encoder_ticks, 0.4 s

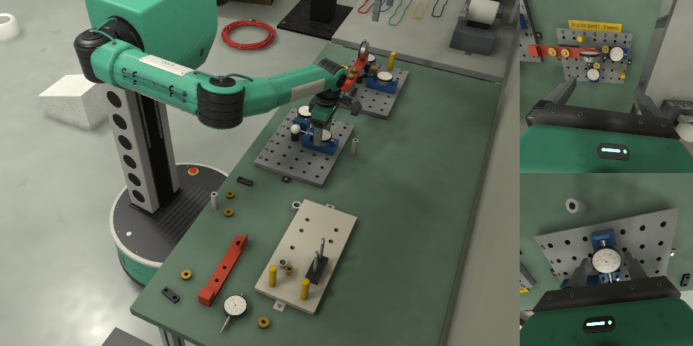R joints 94 6 -105 84 -84 76 71, 574 73 69, -1 0 -100, 10 -99 0, 66. L joints 104 71 -87 94 96 -106 23, 551 502 272, 0 0 -100, 0 100 0, 110. Torso joints 599. Base. Camera 1019 -975 1028, -38 60 -71, 85 53 0
3123,2119,855,3007,1093,2916,2853,66,3233,2857,1064,3112,3136,837,2314,110,599,0,0,2048

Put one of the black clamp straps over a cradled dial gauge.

3169,2147,890,3042,1127,2961,2807,66,3233,2857,1064,3112,3136,837,2315,110,599,0,0,2048
